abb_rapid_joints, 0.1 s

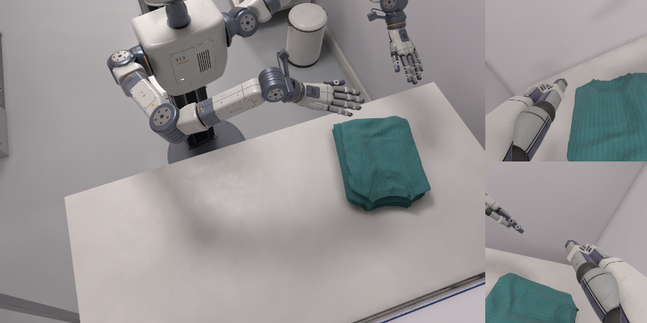R joints 100 -5 -69 67 86 -56 23, 544 263 383, -2 39 -92, 55 77 31, 30, tips 55 104 74, 27 144 97, 5 154 102, -18 145 97, -40 123 85. L joints 34 107 -33 84 130 -52 -19, 473 597 276, 16 -23 -96, -99 -2 -16, 28, tips 56 -104 74, 26 -143 97, 4 -151 105, -18 -145 98, -40 -123 85. Torso joints 639. Base. Camera 1057 -245 1333, -43 18 -89, 46 89 -4
T_ROB_R: MoveAbsJ [99.9,-4.7,-69.0,66.8,85.7,-55.9,22.6], vmax, fine, tool0;
T_ROB_R: g_MoveTo 29.6;
T_ROB_R: Set_thumb [55.4,104.1,74.0];
T_ROB_R: Set_index [26.9,143.5,96.6];
T_ROB_R: Set_middle [4.6,153.7,101.6];
T_ROB_R: Set_ring [-17.6,145.3,97.4];
T_ROB_R: Set_little [-40.2,122.8,85.3];
T_ROB_L: MoveAbsJ [33.7,106.6,-33.0,84.0,130.0,-52.1,-19.0], vmax, fine, tool0;
T_ROB_L: g_MoveTo 28.1;
T_ROB_L: Set_thumb [55.5,-104.0,74.2];
T_ROB_L: Set_index [26.4,-143.4,96.7];
T_ROB_L: Set_middle [4.3,-150.8,105.4];
T_ROB_L: Set_ring [-17.7,-144.8,97.6];
T_ROB_L: Set_little [-40.0,-122.6,85.0];
Set_torso [639.0];
Set_base [0.0,0.0,0.0];

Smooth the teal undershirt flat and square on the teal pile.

T_ROB_R: g_MoveTo 29.0;
T_ROB_R: Set_thumb [55.7,103.7,74.2];
T_ROB_R: Set_index [26.4,142.8,97.3];
T_ROB_R: Set_middle [4.8,153.2,102.2];
T_ROB_R: Set_ring [-17.5,145.3,97.5];
T_ROB_R: Set_little [-40.2,122.8,85.2];
T_ROB_L: MoveAbsJ [34.8,107.3,-33.7,82.6,131.4,-54.7,-19.9], vmax, fine, tool0;
T_ROB_L: g_MoveTo 28.4;
T_ROB_L: Set_thumb [55.8,-104.5,74.5];
T_ROB_L: Set_index [27.0,-143.2,97.1];
T_ROB_L: Set_middle [4.7,-153.4,101.5];
T_ROB_L: Set_ring [-17.6,-144.8,97.6];
T_ROB_L: Set_little [-40.0,-122.5,85.6];
